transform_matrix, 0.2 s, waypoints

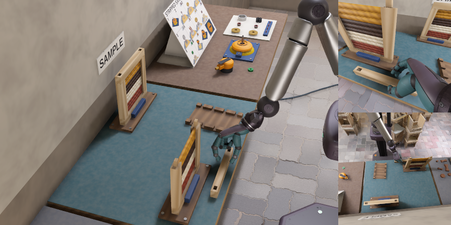R 468 276 895, -1 52 -86, 100 1 0, 34, tips 15 23 124, 24 71 125, 6 71 125, -10 40 66, -21 39 59. Base. Camera 221 1467 1999, 29 -75 -60, -94 -34 -2
matrix: -0.012 1.000 -0.008 0.468 0.856 0.014 0.517 0.276 0.518 -0.001 -0.856 0.895; gripper: 0.034; thumb: 0.015 0.023 0.124; index: 0.024 0.071 0.125; middle: 0.006 0.071 0.125; ring: -0.010 0.040 0.066; little: -0.021 0.039 0.059
base: 0.000 0.000 0.000

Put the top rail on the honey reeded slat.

matrix: -0.015 1.000 -0.002 0.470 0.861 0.014 0.508 0.286 0.508 0.006 -0.861 0.877; gripper: 0.023; thumb: 0.015 0.028 0.124; index: 0.024 0.066 0.125; middle: 0.006 0.066 0.125; ring: -0.010 0.040 0.065
